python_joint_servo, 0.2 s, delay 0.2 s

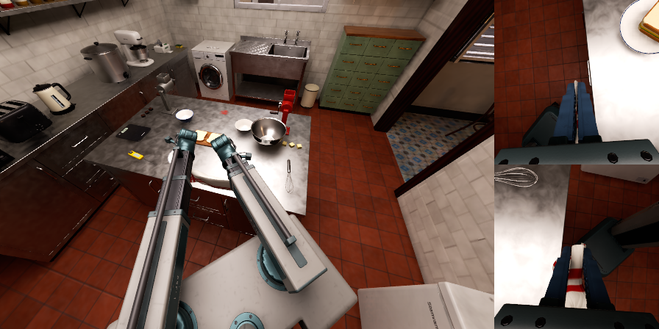R joints 1 15 17 -16 -111 -52, 395 -240 223, -37 -25 -89, -71 69 10, 18. L joints -25 95 96 -27 -86 -111, 648 12 223, 25 38 -89, 69 -71 -10, 3. Torso joints 846. Camera 28 -38 891, 54 -31 -78, -49 -87 0
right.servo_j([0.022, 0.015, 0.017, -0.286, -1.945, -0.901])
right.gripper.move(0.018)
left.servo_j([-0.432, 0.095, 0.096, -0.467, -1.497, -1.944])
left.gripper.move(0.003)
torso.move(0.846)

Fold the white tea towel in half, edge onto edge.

right.servo_j([-0.005, 0.010, 0.011, -0.268, -1.967, -0.877])
right.gripper.move(0.000)
left.servo_j([-0.422, 0.087, 0.088, -0.476, -1.500, -1.958])
left.gripper.move(0.000)
